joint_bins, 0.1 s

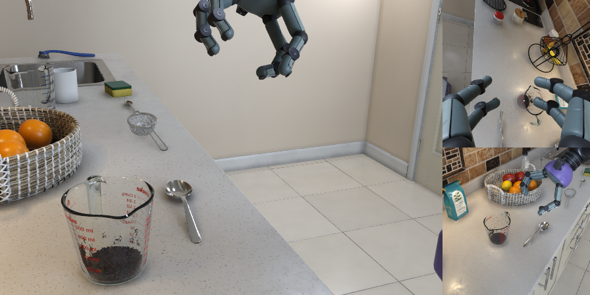R joints 77 11 39 103 41 76 -54, 469 -132 279, 42 60 -68, 89 -11 45, 65, tips 18 -46 146, 18 35 137, -18 35 137, -18 -35 137. Torso joints 537. Camera 685 404 374, -31 -89 -34, -94 33 0

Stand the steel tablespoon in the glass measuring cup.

125 122 127 132 120 115 132 100 128 130 125 128 125 128 128 125 128 128 131 128 128
